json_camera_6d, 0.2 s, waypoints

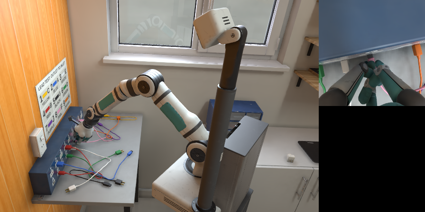R -469 198 1463, -54 65 54, 78 15 60, 15, tips 0 24 109, -23 9 81, 10 10 147, 4 -7 129, -13 -4 145. Base. Camera 944, 5 -88 -48
{"arm": {"position": [-0.469, 0.198, 1.463], "rotation": [-0.312, -0.746, 0.589, 0.785, 0.147, 0.602], "gripper": 0.015, "thumb": [0.000, 0.024, 0.109], "index": [-0.023, 0.009, 0.081], "middle": [0.010, 0.010, 0.147], "ring": [0.004, -0.007, 0.129], "little": [-0.013, -0.004, 0.145]}, "base": [0.000, 0.000, 0.000]}

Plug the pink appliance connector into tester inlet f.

{"arm": {"position": [-0.471, 0.198, 1.463], "rotation": [-0.312, -0.747, 0.587, 0.784, 0.147, 0.604], "gripper": 0.015, "thumb": [0.000, 0.028, 0.100], "index": [-0.020, 0.007, 0.094], "middle": [-0.003, -0.003, 0.136], "ring": [0.008, -0.012, 0.123], "little": [0.002, 0.005, 0.134]}, "base": [0.000, 0.000, 0.000]}
